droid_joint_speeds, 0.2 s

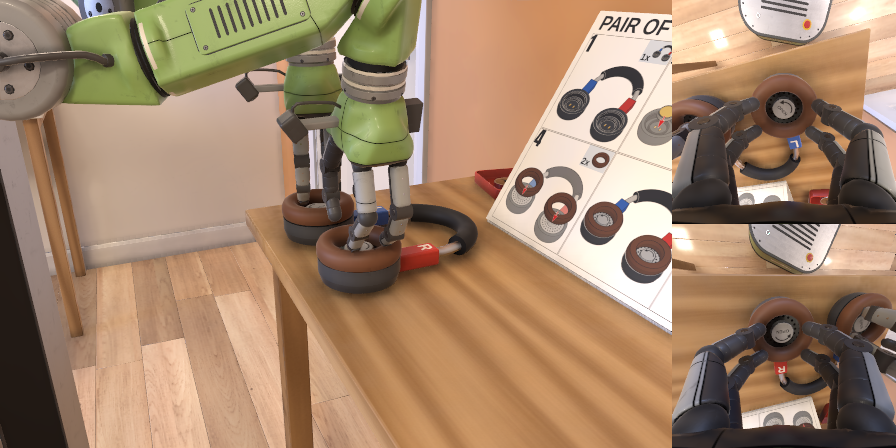R joints -7 -27 71 63 69 -141 -47, 422 -93 71, -9 23 -97, -39 89 24, 40, tips 18 -27 147, 18 28 147, -18 28 147, -18 -28 147. L joints -29 -43 85 62 47 -131 -6, 366 38 73, 0 0 -100, -12 99 0, 57, tips 19 38 147, 18 -35 147, -18 -35 147, -18 35 147. Torso joints 725. Base. Camera 426 -704 317, -5 93 -38, 100 4 -3

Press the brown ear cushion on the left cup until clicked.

[0.00, 0.00, 0.00, 0.00, 0.00, 0.00, 0.00, 0.63, 0.000, 0.000, 0.000, 0.000, 0.000, 0.000, 0.000, 0.000, 0.000, 0.000, 0.001, -0.007, 0.00, 0.00, 0.00, 0.00, 0.00, 0.00, 0.00, 0.61, 0.000, -0.009, 0.000, 0.000, 0.023, -0.005, 0.000, 0.026, -0.005, 0.000, -0.027, -0.005, 0.000, 0.000, 0.000, 0.00]
